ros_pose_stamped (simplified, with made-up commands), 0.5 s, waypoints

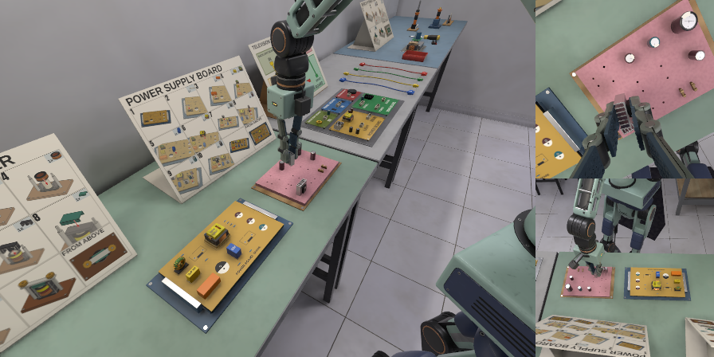R 533 181 111, 0 0 -100, 22 -97 0, 17. Base. Camera -6 490 528, 71 -32 -63, -43 -90 -3
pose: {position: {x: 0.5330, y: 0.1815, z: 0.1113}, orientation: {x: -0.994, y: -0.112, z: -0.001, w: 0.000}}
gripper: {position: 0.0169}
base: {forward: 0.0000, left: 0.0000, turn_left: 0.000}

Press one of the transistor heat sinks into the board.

pose: {position: {x: 0.4706, y: 0.3238, z: 0.1151}, orientation: {x: -0.982, y: 0.190, z: -0.001, w: 0.001}}
gripper: {position: 0.0000}
base: {forward: 0.0001, left: -0.0002, turn_left: 0.000}
